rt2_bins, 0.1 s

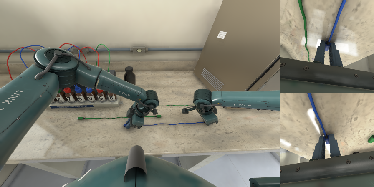R 382 -372 15, 1 -51 -86, 100 2 0, 12. L 376 52 15, 0 50 -87, -100 -1 -1, 12. Base. Camera 113 -2 461, 75 -2 -66, -3 -100 0

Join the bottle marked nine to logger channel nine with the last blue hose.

0 128 129 132 129 128 128 254 128 128 132 127 128 128 254 128 128 128
